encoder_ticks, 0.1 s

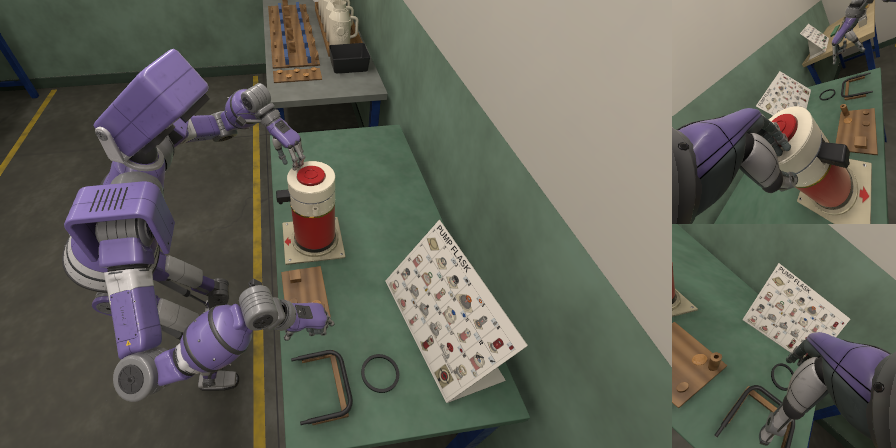R joints 26 55 16 118 60 -81 6, 449 -370 231, 0 1 -100, 98 18 0, 70, tips 15 -12 123, 16 103 125, 6 44 76, -10 40 66. L joints 61 49 -12 130 74 -87 6, 443 165 329, 10 -10 -99, -70 70 -14, 33, tips 15 -22 124, 24 -71 125, 6 -71 125, -10 -40 66. Torso joints 428. Base. Camera 448 -817 1122, 10 66 -75, 99 -14 0
2344,2679,2234,3396,2734,1125,2117,70,15,-12,123,16,103,125,6,44,76,-10,40,66,2746,2607,1910,3525,2888,1053,2115,33,15,-22,124,24,-71,125,6,-71,125,-10,-40,66,428,0,0,2048

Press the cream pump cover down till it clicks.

2347,2680,2231,3395,2734,1125,2117,70,15,-12,123,16,106,124,6,44,74,-10,41,65,2745,2606,1902,3521,2884,1050,2113,34,15,-22,124,24,-71,124,7,-71,126,-10,-41,65,428,0,0,2048
